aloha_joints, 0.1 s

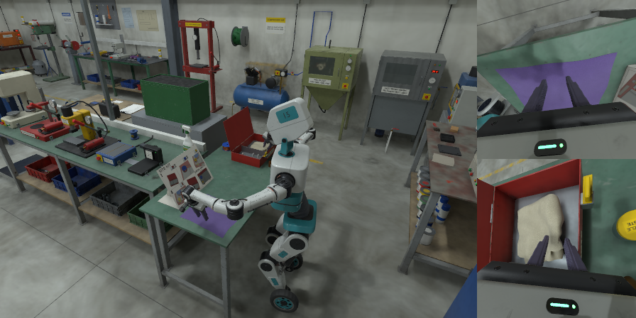R joints 93 112 -99 106 -120 67 -65, 312 -704 59, 25 -45 -86, -86 31 -41, 40. L joints 89 52 -91 73 -70 87 -87, 515 303 60, -10 -33 -94, 96 -29 0, 50. Torso joints 317. Base. Camera -59 1495 1219, 24 -83 -50, -96 -27 0
[1.546, 0.915, -1.592, 1.275, -1.221, 1.510, -1.521, 0.39, 1.623, 1.955, -1.734, 1.844, -2.095, 1.174, -1.137, 0.31, 0.317, 0.000, 0.000, 0.000]

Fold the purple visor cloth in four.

[1.545, 0.915, -1.592, 1.275, -1.221, 1.509, -1.522, 0.39, 1.673, 1.997, -1.648, 1.904, -2.061, 1.303, -1.187, 0.31, 0.317, 0.000, 0.000, 0.000]
